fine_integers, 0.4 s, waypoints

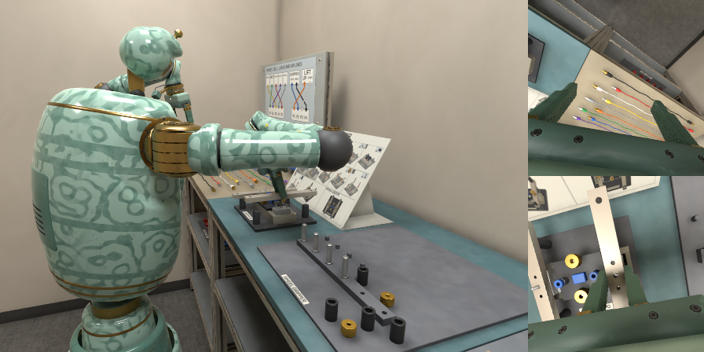R 452 -165 101, 29 -11 -95, -35 -94 0, 24. L 379 299 273, 21 0 -98, 0 100 0, 110. Base. Camera -214 -864 388, 63 74 -24, 76 -65 0
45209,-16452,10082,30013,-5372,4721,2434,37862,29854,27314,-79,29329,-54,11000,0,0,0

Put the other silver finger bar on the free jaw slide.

45198,-16444,9176,30011,-5363,4730,34,37838,29849,27320,-81,29328,-53,11000,-1,6,2
